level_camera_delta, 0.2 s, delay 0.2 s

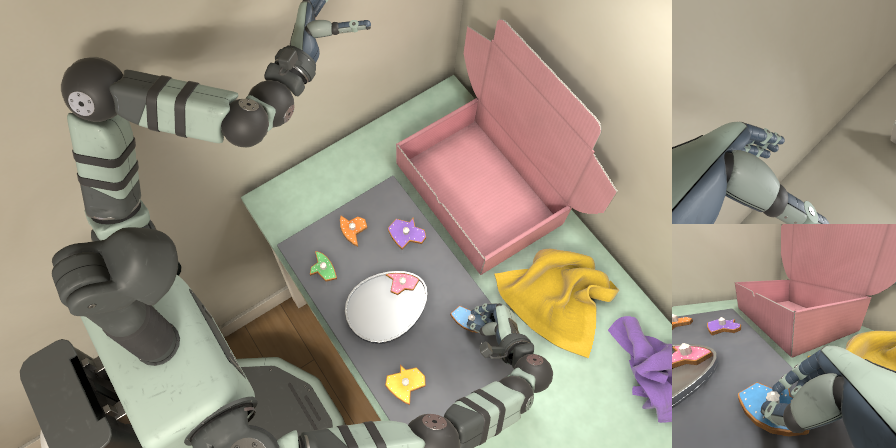R 181 1436 427, -66 69 29, 40 0 92, 5, tips 13 26 104, 13 51 106, 6 36 62, -8 34 55. L -39 827 747, 92 -15 35, 36 6 -93, 81, tips 13 10 103, 18 -89 104, 3 -89 105, -11 -90 102. Camera 1473, -7 91 41, 100 8 0

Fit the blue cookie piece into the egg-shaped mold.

R499502500500500500495t500502499i501496498m500500498r500500498 L500500500500500500500
